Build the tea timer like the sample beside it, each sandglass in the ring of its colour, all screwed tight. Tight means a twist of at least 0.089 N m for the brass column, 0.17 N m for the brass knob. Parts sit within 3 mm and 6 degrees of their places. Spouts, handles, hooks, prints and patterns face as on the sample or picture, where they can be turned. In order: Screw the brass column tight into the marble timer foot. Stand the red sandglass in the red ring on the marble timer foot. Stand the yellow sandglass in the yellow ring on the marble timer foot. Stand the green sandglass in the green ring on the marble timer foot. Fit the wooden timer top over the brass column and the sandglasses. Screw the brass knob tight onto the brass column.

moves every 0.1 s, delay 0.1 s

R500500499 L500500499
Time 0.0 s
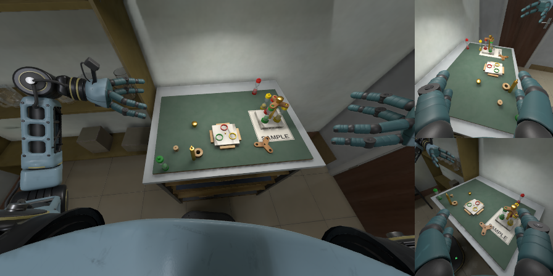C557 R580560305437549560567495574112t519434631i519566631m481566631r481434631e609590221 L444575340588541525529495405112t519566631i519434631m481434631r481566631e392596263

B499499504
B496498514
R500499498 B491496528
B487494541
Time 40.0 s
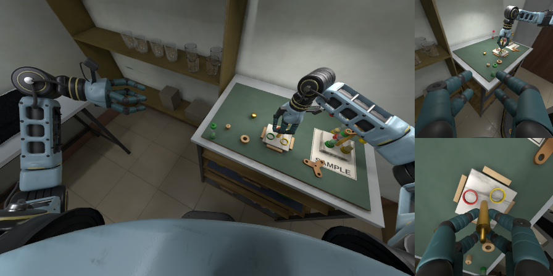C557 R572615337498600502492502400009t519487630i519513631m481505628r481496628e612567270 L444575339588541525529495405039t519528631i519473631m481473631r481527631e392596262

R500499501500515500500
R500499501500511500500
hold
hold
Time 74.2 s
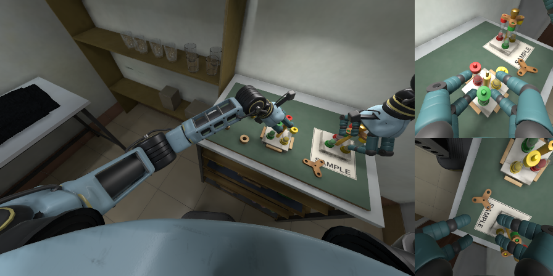C557 R606591305499600495505505600035t519474610i519525610m481525610r481474610e624546234 L569603337576563518523500403039t519528631i519473631m481482631r481518631e460586296

hold
hold
L499499499
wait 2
R499504499 Lm500501500r500499500
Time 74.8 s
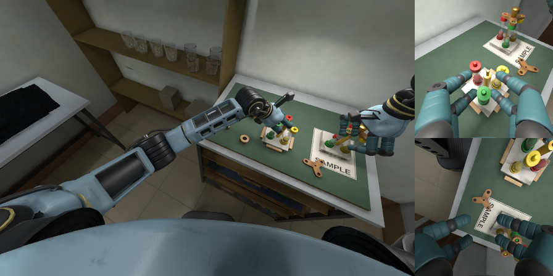C557 R606591305499600495505505600035t519474610i519525610m481525610r481474610e624546234 L569603337576563518523500403039t519528631i519473631m481482631r481518631e460586296

R499511499 Lm500501500r500499500
R499523499 L499495499t500502500i500498500m500498500r500502500
R499535499 L497491499t500505500i500495500m500496500r500504500
R499546499 L492483499500499500500t500502500i500498500
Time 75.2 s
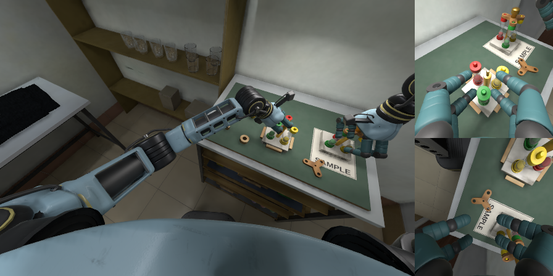C557 R606600306499600494506506600035t519474610i519525610m481525610r481474610e624546234 L569601337576563518523500403044t519530631i519470631m481479631r481521631e460585296

R499553499 L485477499500498501500m500495500r500505500
R498554499 L473473499499496502500m500493500r500507500
R498551499 L461473500498494502500
R498543499 L449479500498493503500e467505505
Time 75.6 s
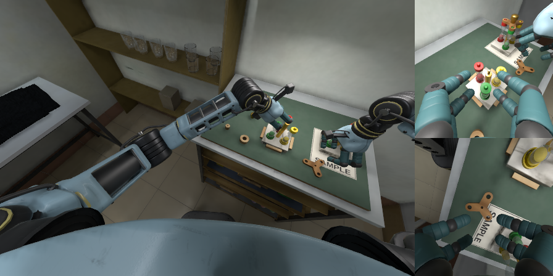C557 R606618306499600494506506600035t519474610i519525610m481525610r481474610e624548235 L559593337573565521528500404044t519530631i519470631m481472631r481528631e454585298

R499535499 L440485500498492503500e461509502
R499524499501500499500 L435490500497491504500t500499500e457510499
R499515499 L434493500497490504500e456508497
R499507499 L433494500497490504500e455506495
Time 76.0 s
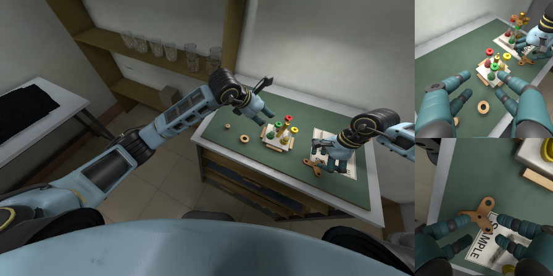C557 R606627306500600495506505600035t519474610i519525610m481525610r481474610e624551237 L538590338568568527538498408043t519529631i519470631m481471631r481529631e440588298

L433494500497490504500e455505493
L433494500498490503500e455504491
L433494500498490503500e455502489
L433494500498489503500e455500487
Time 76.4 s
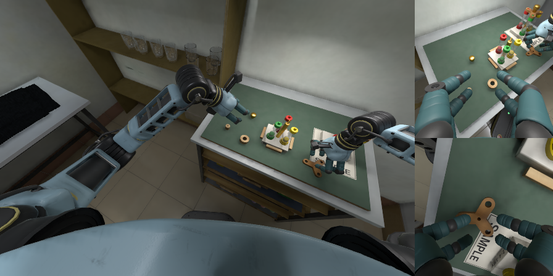C557 R606627306500600495506505600035t519474610i519525610m481525610r481474610e624551237 L516587339563570533549498413043t519529631i519470631m481471631r481529631e424590295

L432494500498489503500e456498484
L433494500498489503500
L432495501498489503500
L433496502499489503500
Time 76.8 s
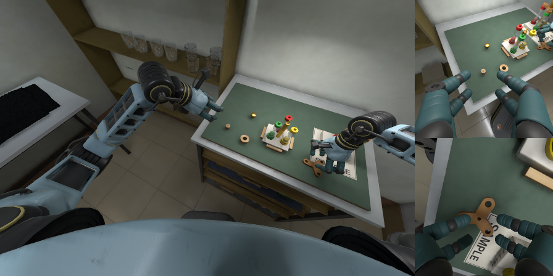C557 R607627306500600495506505600035t519474610i519525610m481525610r481474610e624551237 L493585339556573540560498420043t519529631i519470631m481471631r481529631e408589289

L433496504499490503500e458491474
L433497507499490502500e461491471
L434498508499490502500
L433499509500489502500
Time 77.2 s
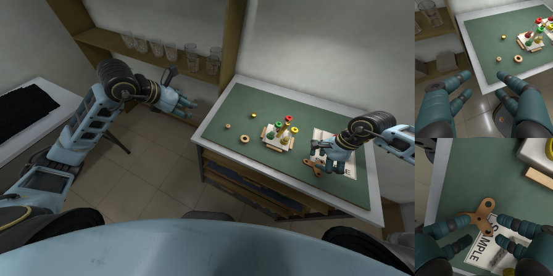C557 R607628306500600495506505600035t519474610i519525610m481525610r481474610e624551237 L470585342549574545569498428043t519529631i519470631m481471631r481529631e394586280

L433500507500489502500
L433501503501489501500e466484458
L435501499501489501500e470484456
L440502494501490501500e476488455
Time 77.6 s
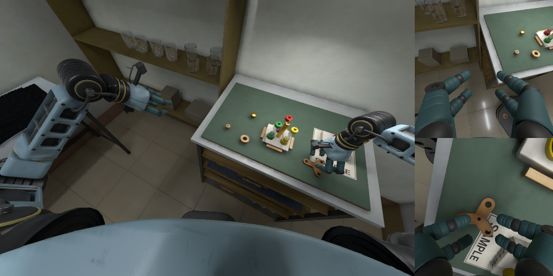C557 R607628306500600495506505600035t519474610i519525610m481525610r481474610e624551237 L451585344544574551577499436043t519529631i519470631m481471631r481529631e382581266

L447502491500491501500e484493460
L460503491500493501500
L473502492500495501500
L485501495
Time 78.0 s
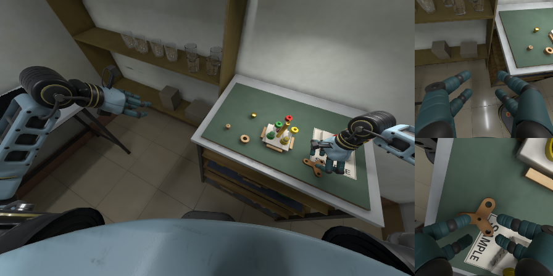C557 R607627306500600495506505600035t519474610i519525610m481525610r481474610e624551237 L435586341538574555582500443043t519529631i519470631m481471631r481529631e378580254

hold
L497500498
hold
hold
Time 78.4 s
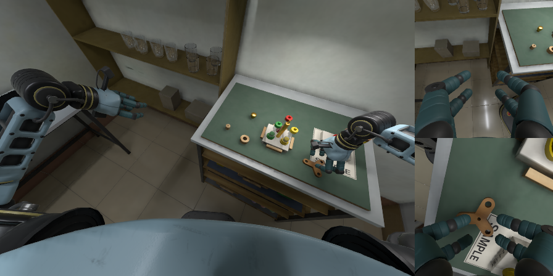C557 R607627306500600495506505600035t519474610i519525610m481525610r481474610e624551237 L434586341538574555583500444043t519529631i519470631m481471631r481529631e378581253

hold
hold
hold
L501500499
R501500499
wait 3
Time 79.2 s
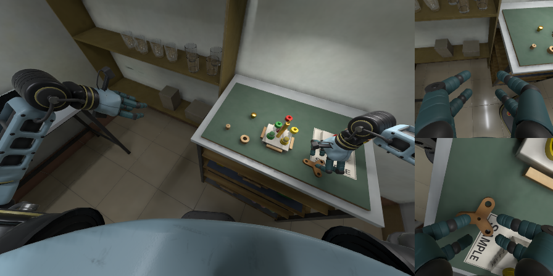C557 R607628306500600495506505600035t519474610i519525610m481525610r481474610e624551237 L434586341537574555583500444043t519529631i519470631m481471631r481529631e378580253

R499503499
R498508499
R498514499
R499517499499500500500
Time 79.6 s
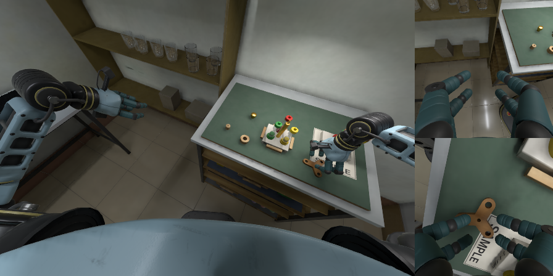C557 R607631306500600495506505600035t519474610i519525610m481525610r481474610e624552238 L434586341538574555583500444043t519529631i519470631m481471631r481529631e378580253

R499515499
R499511499
hold
R500502499
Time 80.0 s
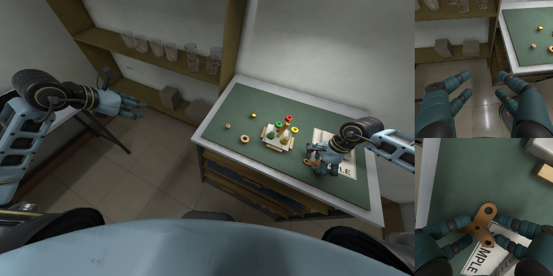C557 R606634306500600494506506600035t519474610i519525610m481525610r481474610e624554239 L434586341537574555583500444043t519529631i519470631m481471631r481529631e378580253

hold
hold
Rt500505499i500495499m500496499r500505499
Rt500511499i500489499m500490499r500511499
hold
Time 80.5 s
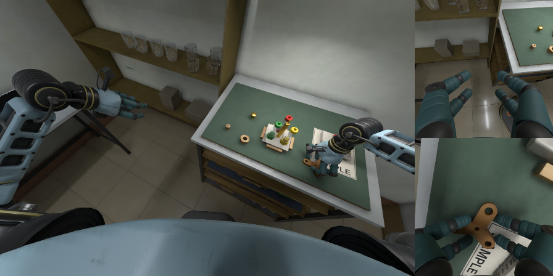C557 R607635306500600494506506600027t519478610i519522609m481522610r481478610e624554239 L434586341538574555583500444043t519529631i519470631m481471631r481529631e378580253

Rt500506499i500495499m500494499r500506499
Rt500503497i500496497m500496497r500504497
Ri500495496m500495496r500505496
Rt500504497i500494496m500494496
R500496499r500506496
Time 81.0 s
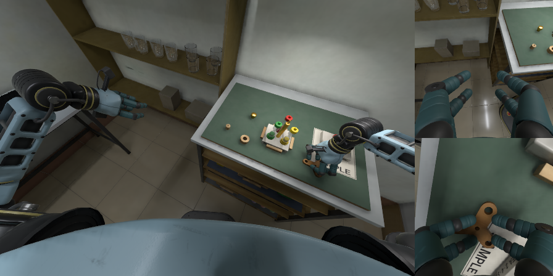C557 R607635306500600494506506600020t519482609i519518609m481519609r481482609e624554239 L434586341538574555583500444043t519529631i519470631m481471631r481529631e378580253

R499491499500501500500
R498481501501502500500t500505497i500493496m500493496r500507496
R496470502501505500500i500492495m500492495r500508495
R493458506500511500500t500506496r500509494
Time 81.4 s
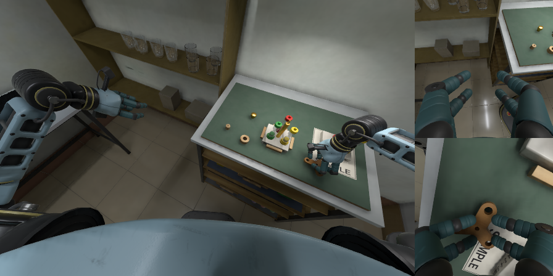C557 R606628306500600495509505599020t519482609i519518609m481519609r481482609e624552238 L434586341537574555583500444043t519529631i519470631m481471631r481529631e378580253

R489450511500517500500i500491495m500491495
R484446516500524500500t500507496i500490494m500490494r500510494
R480445521501529500500t500507495r500511493
R477445524501534500500t500508495i500489493m500489493
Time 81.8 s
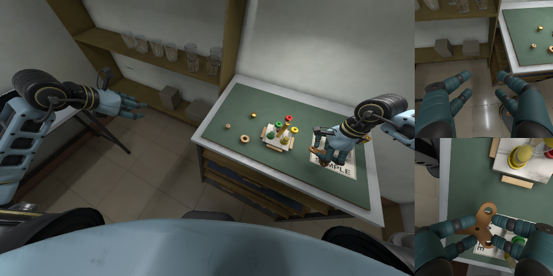C557 R601612311499600495532505595020t519482609i519518609m481519609r481482609e624552241 L434586341537574555583500444043t519529631i519470631m481471631r481529631e378580253

R475447527501537500500r500512492
R473453529500541500500i500488492m500488492e491511540
R471460531500544501500t500509494i500487491m500487491r500513491e488510543
R468470534500548501500e484508547
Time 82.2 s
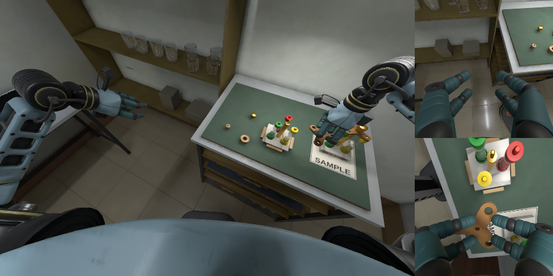C557 R592594323496600497576505565020t519482609i519518609m481519609r481482609e622556253 L434586341537574555583500444043t519529631i519470631m481471631r481529631e378580253

R467480535500549501500i500486490m500486490r500514489
R469494533500546501500
R473507528500540501500t500510493i500485489m500485489r500515489
R481519521500530500500
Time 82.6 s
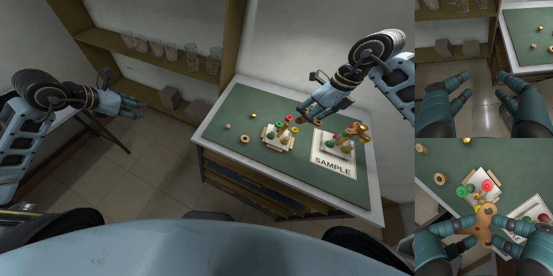C557 R582592334494600499598506518020t519482609i519518609m481519609r481482609e616559266 L435586341537574555583500444043t519529631i519470631m481471631r481529631e378580253

R487525513501521500500t500511492i500484488m500484488r500516488
R493524506i500483488m500483488r500517487
R497518502501505500500
R499510500t500512491i500482486m500482486r500518486
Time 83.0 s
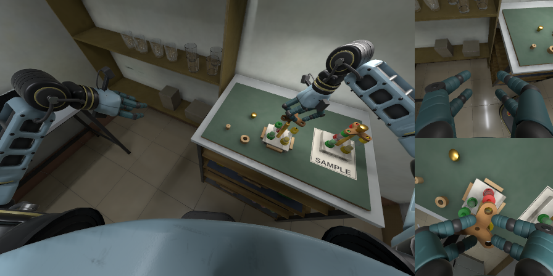C557 R579600337494600500600506504020t519482609i519518609m481519609r481482609e614562269 L434586341538574555583500444043t519529631i519470631m481471631r481529631e378580253

hold
Rt500513491i500481485m500481485r500519485
hold
Rt500514490i500480484m500480484r500520483
hold
R501501499500501500500t500514489i500479483m500479483r500521482
R501502499499502500500
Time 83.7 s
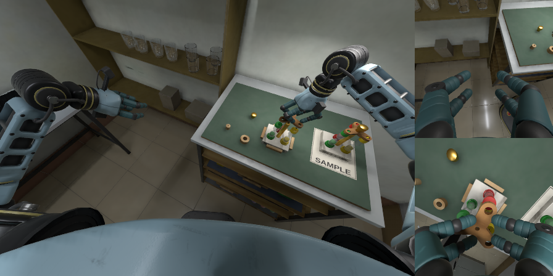C557 R579601337494600500600506504020t519482609i519518609m481519609r481482609e614562269 L435586341538574555583500444043t519529631i519470631m481471631r481529631e378580253

R501504499499503500500t500515488i500478481m500478481r500521481
R500505499
R500506499i500478480m500478480r500522480
R500506499
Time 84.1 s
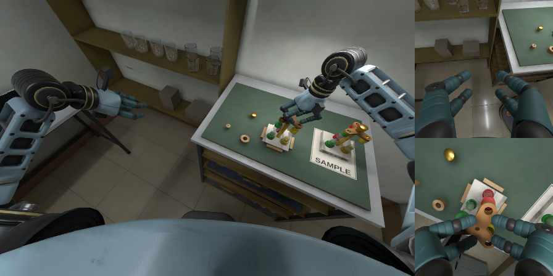C557 R579602337494600499600506501020t518482609i519518609m481519609r481482609e614562269 L434586341538574555583500444043t519529631i519470631m481471631r481529631e378580253

R500505499
R500505498
R500506498
R500506498
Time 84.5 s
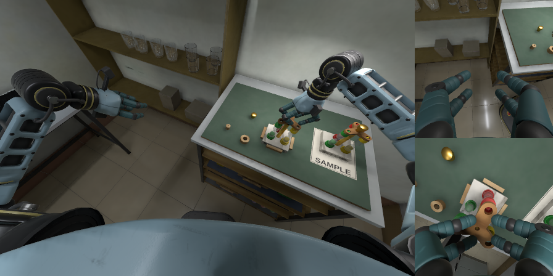C557 R579604337494600499600506501020t518482609i519518609m481519609r481482609e614563268 L435586341538574555583500444043t519529631i519470631m481471631r481529631e378580253

R500506499
R500505499
R500504499
hold
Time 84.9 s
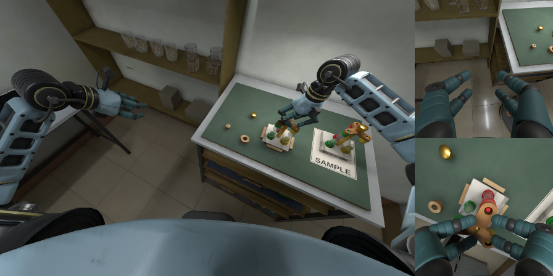C557 R579606337494600499600506501020t518482609i519518609m481519609r481482609e614564268 L435586341538574555583500444043t519529631i519470631m481471631r481529631e378580253

hold
R500500499
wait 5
Rt500509494i500486490m500486490r500514490
Rt500501499i500499499m500499499r500501499
R500499499t500498500i500502500m500502500r500498500
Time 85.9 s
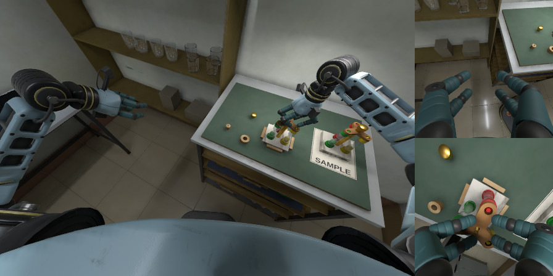C557 R579606337494600499600506501020t518482609i519518609m481519609r481482609e614564268 L435586341538574555583500444043t519529631i519470631m481471631r481529631e378580253

Rt500496500i500504500m500504500r500496500
Rt500492502i500508502m500508502r500491502
Rt500492503i500508503m500508503
Rm500505502r500494502
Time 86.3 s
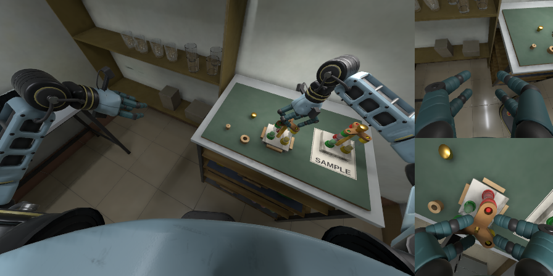C557 R579606337494600499600506501035t518474611i519525611m481526611r481474610e614564268 L435586341538574555583500444043t519529631i519470631m481471631r481529631e378580253

Ri500503501
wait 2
R500498499
R500495499
R499488500
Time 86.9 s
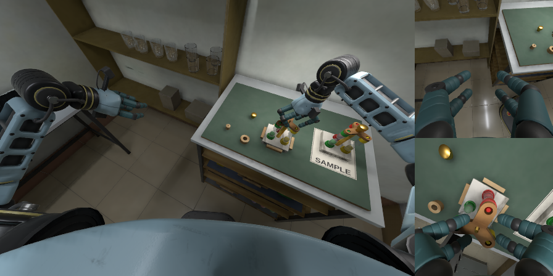C557 R579606337494600499600506501038t518473612i519527611m481527611r481473611e614563268 L435586341538574555583500444043t519529631i519470631m481471631r481529631e378580253

R498478502500499500500
R494470507500497500500
R488467515500493499500
R480472524501490499500e480487531
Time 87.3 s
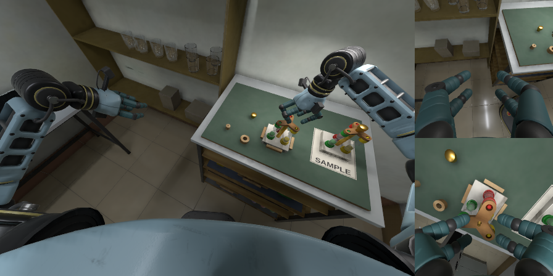C557 R577597339494600499600506504038t518473612i519527611m481527611r481473611e612561272 L434586341537574555583500444043t519529631i519470631m481471631r481529631e378580253

R473485533501486498500e473487536
R469501537501485498500
R469518537501484497500
R472533535502485498500
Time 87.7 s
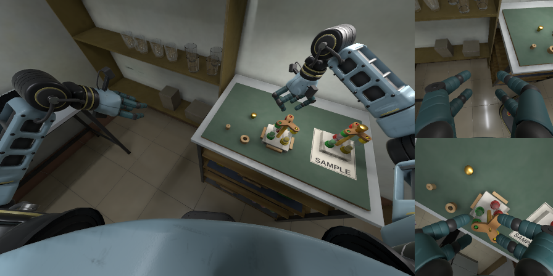C557 R569595350496600498598504519038t518473612i519527611m481527611r481473611e602559285 L435586341537574555583500444043t519529631i519470631m481471631r481529631e378581252

R475544531502486498500
R478551527502488498500
R482552522502490499500
R486549517502493499500
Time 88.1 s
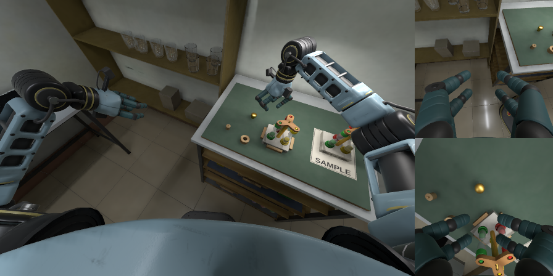C557 R560611362499600499594501535038t518473612i519527611m481527611r481473611e591563292 L435586341537574555583500444043t519529631i519470631m481471631r481529631e378581252

R490543511501495499500
R494534506
R498523502501498500500
R500514500
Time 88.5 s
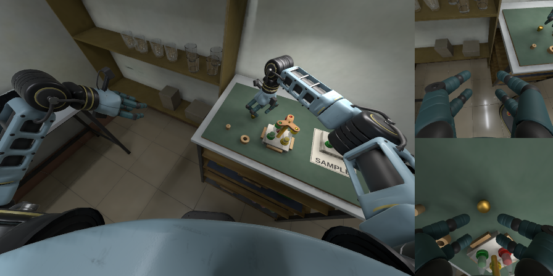C557 R558624365500600499592500539038t518473612i519527611m481527611r481473611e585567294 L435586341538574555583500444043t519529631i519470631m481471631r481529631e378581252

hold
hold
hold
hold
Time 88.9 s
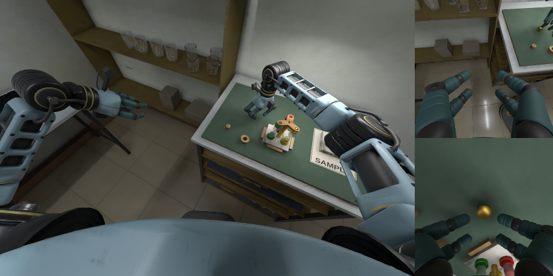C557 R557626365500600500592500540038t518473612i519527611m481527611r481473611e585567293 L435586341538574555583500444043t519529631i519470631m481471631r481529631e378581252

R501504498t500501499i500498499m500498499r500502499
R501509498501501500500t500505498i500493497m500493497r500507497
R501516498t500502499i500496499m500497499r500504499
R501520498t500500499i500501500m500501500r500499500
R501518498t500498500
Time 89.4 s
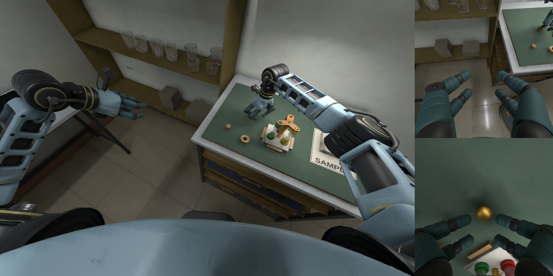C557 R558630365500600500592500539031t518475610i519523610m481523610r481477610e585569293 L435586341538574555583500444043t519529631i519470631m481471631r481529631e378581252

R501513499
hold
hold
R500500498
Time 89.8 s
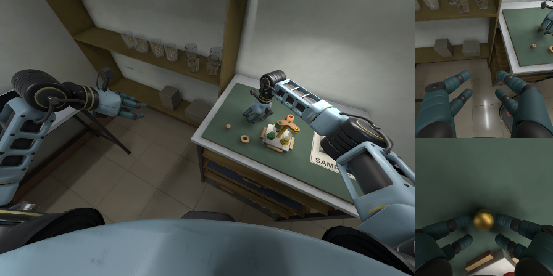C557 R558634365500600500592500539035t518474610i519526610m481526610r481474610e584570293 L435586341538574555583500444043t519529631i519470631m481471631r481529631e378581252

hold
hold
hold
Rt500511499i500489499m500490499r500511499
hold
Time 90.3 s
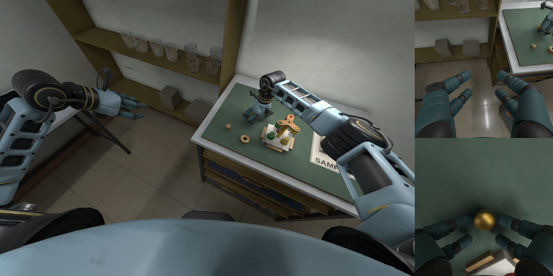C557 R558634365500600500592500539035t518474610i519526610m481526610r481474610e584570293 L435586341538574555583500444043t519529631i519470631m481471631r481529631e378581252

hold
Rt500501499i500498499m500497499r500503499
Rt500507495i500489492m500492494r500507494
Rt500512490i500481485m500485488r500514488
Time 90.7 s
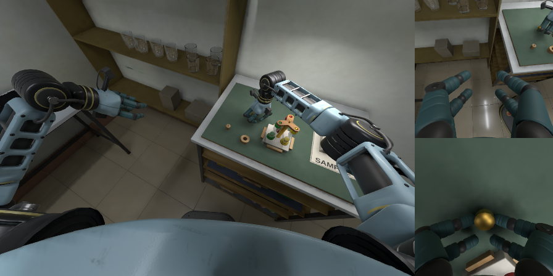C557 R558634365500600501592500539024t518481610i519521611m481516609r481484609e584570293 L435586341538574555583500444043t519529631i519470631m481471631r481529631e378581252

R501498499t500514489i500478482m500483486r500516486
R501494499i500480484m500490492r500510492
R501486498500499500500t500513492i500480485m500496499r500504499
R502475497500497500500t500511494i500481487m500498501r500502501
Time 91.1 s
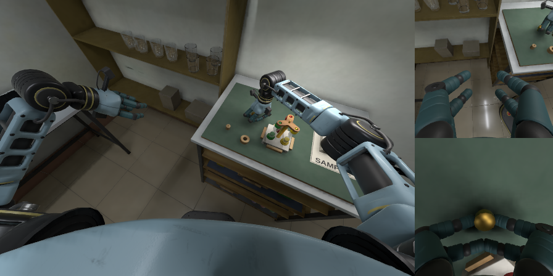C557 R558633365500600500592500539020t519483608i519519610m481505601r481494600e585570293 L435586341538574555583500444043t519529631i519470631m481471631r481529631e378581252

R504464494500493500500i500482488m500499501
R508453491500487500500t500510495i500483489r500501500
R512446487500480500500i500484490m500499500r500501500
R516443483500474500500t500509495i500485490m500501500r500500501
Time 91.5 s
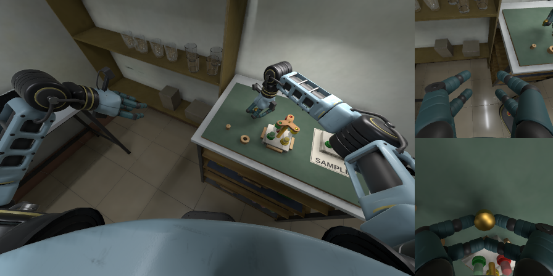C557 R560618362500600501586499551021t519483609i519520610m481506603r481494603e591564291 L435586341538574555583500444043t519529631i519470631m481471631r481529631e378581252

R518443479499469500500t500508496i500486491r500499500
R521445476499465500500m500501500r500499500
R523450474499460500500t500507496i500487492m500501500r500499500
R525457471499456500500
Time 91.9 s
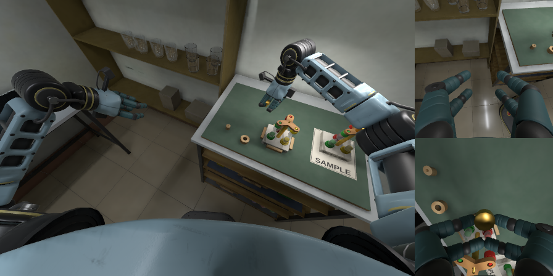C557 R566599355500600501559499580021t519482609i519520610m481508604r481492604e600557286 L435586341538574555583500444043t519529631i519470631m481471631r481529631e378581252

R527467469499452500500
R529476467499450500500t500508496
R528488468499452500500
R526501471499456500500
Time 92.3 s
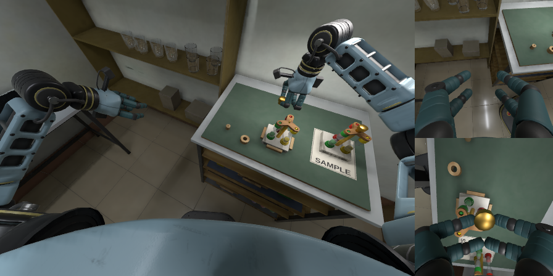C557 R575590345500600501507499600021t519482609i519520610m481508604r481492604e609554278 L435586341538574555583500444043t519529631i519470631m481471631r481529631e378581252

R520514477499465500500
R514523484499475500500
R508524490499485500500
R504520494
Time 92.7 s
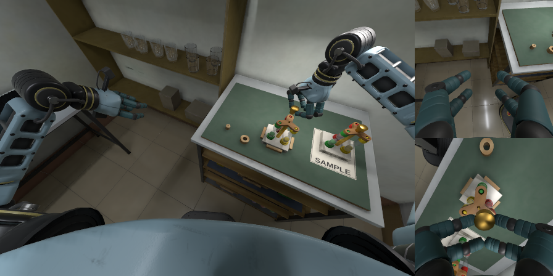C557 R581595339500600501475499597021t519482609i519520610m481508604r481492604e614555271 L434586341538574555583500444043t519529631i519470631m481471631r481529631e378581253

R502513497
R500506498500499500500
hold
hold
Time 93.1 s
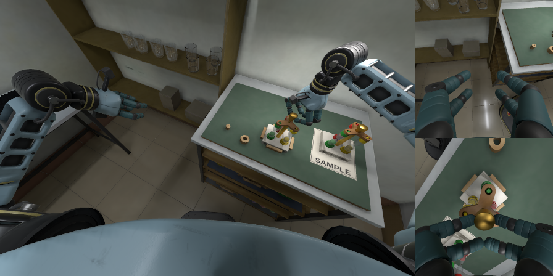C557 R581600338500600500471500596021t519482609i519520610m481508604r481492604e614556270 L434586341538574555583500444043t519529631i519470631m481471631r481529631e378581252

hold
R500501499500500501500
R500502498501500502500
R500504498
R501505497
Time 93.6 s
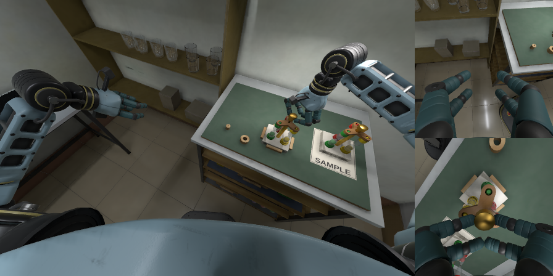C557 R581601338498600501470499596021t519482609i519520610m481508604r481492604e615557269 L435586341538574555583500444043t519529631i519470631m481471631r481529631e378581252

R501506498
R500506499
R500505499
R500505499
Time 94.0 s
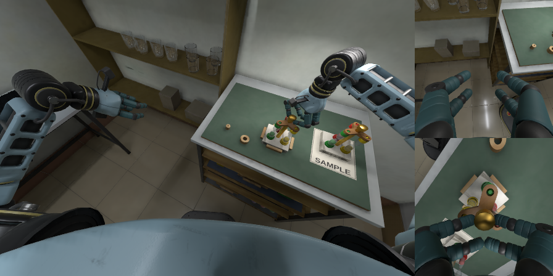C557 R581603338498600501470499596021t519482609i519520610m481508604r481492604e615557269 L434586341538574555583500444043t519529631i519470631m481471631r481529631e378581253

R500504498
R500499499
hold
hold
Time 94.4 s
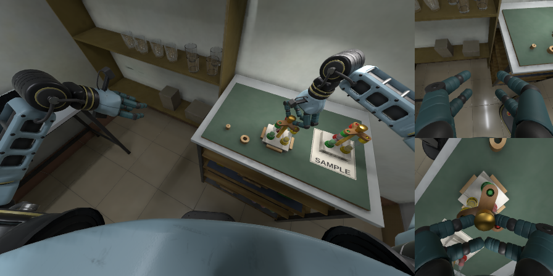C557 R581603338498600501471498596021t519482609i519520610m481508604r481492604e615557269 L435586341538574555583500444043t519529631i519470631m481471631r481529631e378581253

hold
hold
hold
R500499497500512500500
R500499494500525500500
